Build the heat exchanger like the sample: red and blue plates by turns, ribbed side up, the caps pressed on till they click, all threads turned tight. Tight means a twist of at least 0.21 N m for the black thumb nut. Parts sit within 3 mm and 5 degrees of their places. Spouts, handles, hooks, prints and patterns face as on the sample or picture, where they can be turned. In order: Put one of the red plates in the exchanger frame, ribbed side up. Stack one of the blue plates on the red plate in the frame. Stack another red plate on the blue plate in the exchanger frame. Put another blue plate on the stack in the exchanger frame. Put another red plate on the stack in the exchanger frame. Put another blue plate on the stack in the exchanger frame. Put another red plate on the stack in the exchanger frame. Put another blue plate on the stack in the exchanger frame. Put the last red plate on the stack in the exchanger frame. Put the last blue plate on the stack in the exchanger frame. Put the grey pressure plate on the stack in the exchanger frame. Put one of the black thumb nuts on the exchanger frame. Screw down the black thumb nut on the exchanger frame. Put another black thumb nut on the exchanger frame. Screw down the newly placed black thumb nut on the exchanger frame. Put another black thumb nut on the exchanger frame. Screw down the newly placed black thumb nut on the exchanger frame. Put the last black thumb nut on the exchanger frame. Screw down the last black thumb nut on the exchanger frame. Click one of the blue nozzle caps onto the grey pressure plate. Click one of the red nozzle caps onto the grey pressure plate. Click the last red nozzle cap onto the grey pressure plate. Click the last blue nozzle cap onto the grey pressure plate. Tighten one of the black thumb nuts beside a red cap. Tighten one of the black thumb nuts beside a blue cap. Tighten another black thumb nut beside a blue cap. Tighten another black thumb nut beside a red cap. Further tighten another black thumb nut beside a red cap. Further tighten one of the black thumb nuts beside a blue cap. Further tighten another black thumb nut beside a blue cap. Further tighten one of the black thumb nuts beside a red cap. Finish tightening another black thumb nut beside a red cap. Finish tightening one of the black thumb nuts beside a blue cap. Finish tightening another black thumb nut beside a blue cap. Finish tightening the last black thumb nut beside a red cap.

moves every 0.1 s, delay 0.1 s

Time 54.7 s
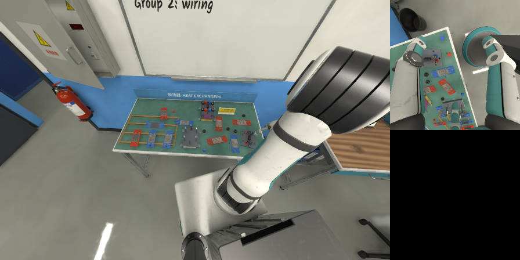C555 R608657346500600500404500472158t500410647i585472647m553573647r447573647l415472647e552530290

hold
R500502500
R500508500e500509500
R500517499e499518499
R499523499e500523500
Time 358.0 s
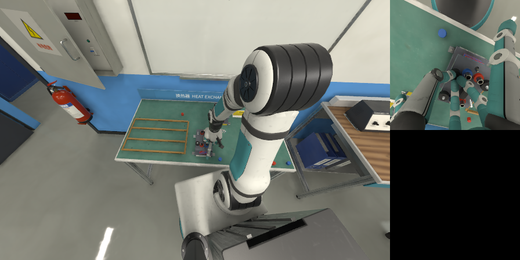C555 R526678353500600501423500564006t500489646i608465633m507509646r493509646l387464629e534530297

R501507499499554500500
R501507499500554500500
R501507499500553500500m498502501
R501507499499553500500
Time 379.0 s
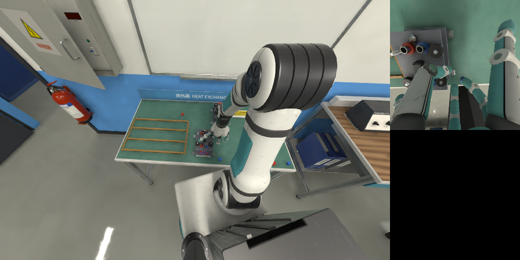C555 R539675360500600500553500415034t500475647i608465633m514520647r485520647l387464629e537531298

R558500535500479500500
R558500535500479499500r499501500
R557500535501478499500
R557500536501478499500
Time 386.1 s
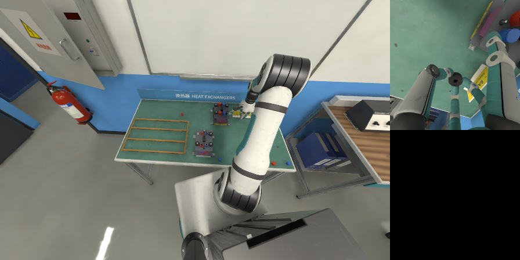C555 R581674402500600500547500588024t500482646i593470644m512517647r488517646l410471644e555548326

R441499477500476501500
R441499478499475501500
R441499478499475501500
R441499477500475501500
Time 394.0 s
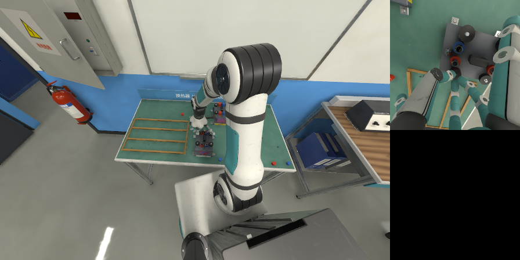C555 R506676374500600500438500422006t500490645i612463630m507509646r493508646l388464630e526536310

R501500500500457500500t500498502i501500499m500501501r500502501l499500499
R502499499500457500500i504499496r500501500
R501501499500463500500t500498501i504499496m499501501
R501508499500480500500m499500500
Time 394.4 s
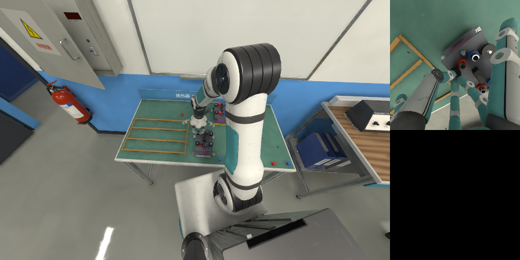C555 R506676374500600500503500400008t500488647i611464631m508510647r493509646l387464629e526536310

R501511499500502500500i503499497
R501507499500528501500i502499498
R501507499500545501500
R501507500500552500500t500501500m499499500r501499500
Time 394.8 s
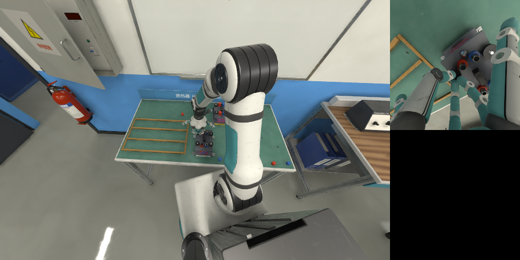C555 R506678374500600500482500402007t500489646i610464631m507509646r493509646l387464629e525537312

R501507500500553500500t500504498i500500499m497497498r502497498l504501503
R501507500500553500500t500507496i496501503m495495497r504495497l506502505
R501506500500553500500i494502505l506502505
R501505501500553500500i495502504r503497498l506502505
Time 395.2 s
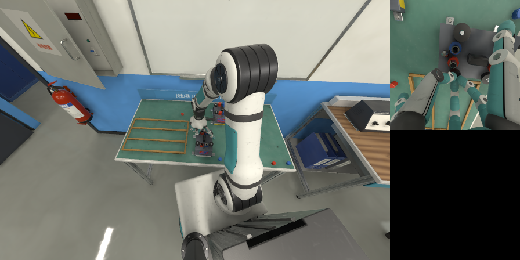C555 R506678374500600500418500442001t500493643i606465635m508507645r494506644l391465633e525537312

R502505501500553500500i497501502m495497498l506502505
R502505501500545500500i498501501m495498498l506502504
R502505501500525500500l506502504
Rl507502504
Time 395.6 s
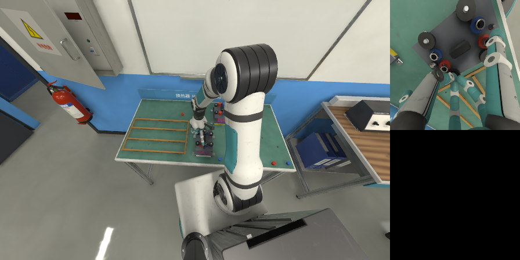C555 R505678374499600500400499506000t500494643i597468642m508505644r495505644l398467638e525537312

Ri503499498l507502504
R501500500500500500500t500500501i502499499m496501500r501500500l507502504
Rt500497502i505498497m498502501r500502501
Ri507498495r500502501l499500500
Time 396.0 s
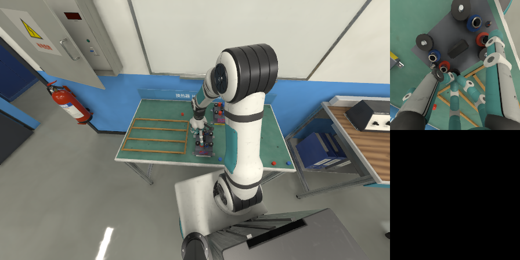C555 R505678374499600500400499508001t500493644i598468642m508506644r494506644l407470643e525537312

Rt500498501i507498495m498502501l496498498
Ri506498495l494498497
Ri504499497l495498497
R502498500t500498501i504499497l495499497
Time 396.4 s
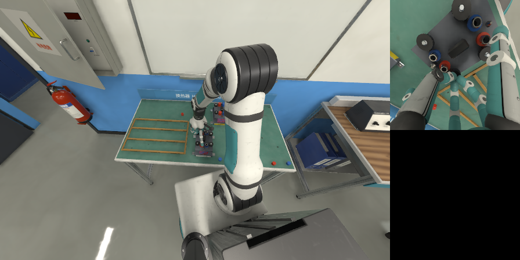C555 R505678374499600500400499508001t500492644i602467639m508506645r494506645l401468640e525537312

R503494499t500495501m500505501r498504501l492497494
R502494499500488499500t500493501i509497492m502506501r497506501l488496491
R502496499501470499500t500495501m501504501r498504501l489496491
R501499500501458500500t500501500i507498494m499499500r501499500l493498494
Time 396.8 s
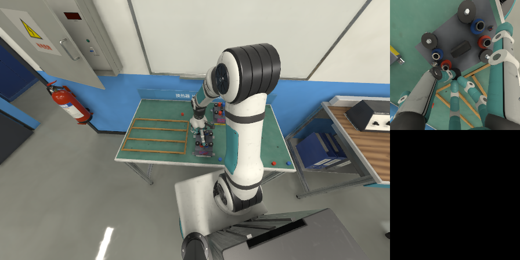C555 R506676374500600500400500494011t500486646i607466635m508511646r492510646l392465633e526536310

R501499499500455500500t500508498i504499496m496494498r504495498l499500499
R501499499500454500500t500502500i505498495m499498500r502498500l499500498
R501499499500454500500t500501499m499499499r501499499
R501499499500454500500t500504497i498500502m496496497r504496497l500500499
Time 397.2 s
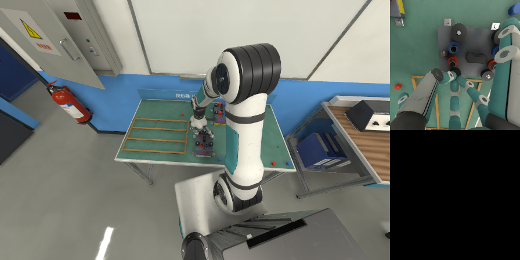C555 R506676374500600500426500433005t500490645i611464631m507508646r493508646l391465632e526536310

R501499499500454500500t500500501i501500499m499500500r501500500l496499497
R501499499500454500500t500503499i497501502m497497498r503498498l497499498
R501500499500454500500t500506497i496501503m495495496r505495496l500500499
R501504500500466500500t500508495i495502504m494494495r506494495l505501504
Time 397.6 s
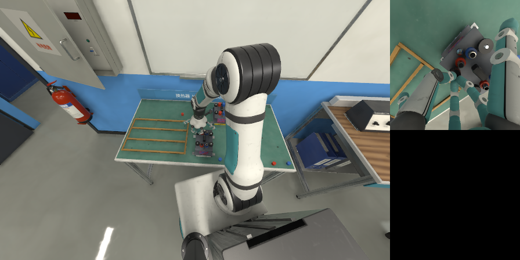C555 R506676374500600500485500401002t500492644i608465633m507507645r493507645l390465632e526536310

R501510500500485500500t500495503i503499497m500503502r500503502l496499497
R501510499500510501500i506498495
R501506499500535501500l495498495
R501506499500549500500t500498501i508497493m499503501r500503501l498499498
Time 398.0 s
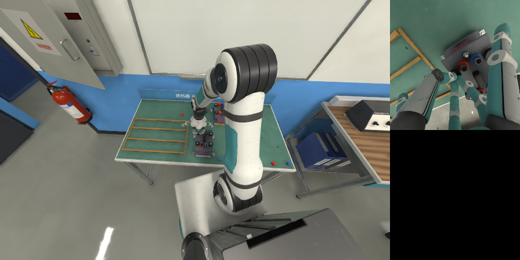C555 R506678374500600500494500400000t500492644i606466635m507505644r494506644l389464631e525537312

R501506499500552500500t500502500i503499497m498500500r502500500l504501503
R501506499500553500500t500503499i497501503m497499499r502499499l506502505
R501506499500553500500i493502506l506502505
R501506499499553500500i494502505m497500499l506502505
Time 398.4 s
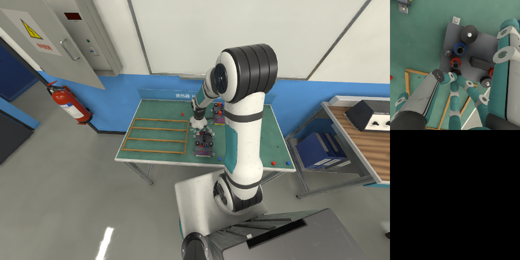C555 R506678374500600501426500433000t500493644i609465633m507505644r494506644l392465633e525537312

R501506499499553500500t500501500i494502505m497500500r501500500l506502505
R501506499500553500500l506502504
R501506499500553500500l506502504
R501506499500553500500m497501500l506502504
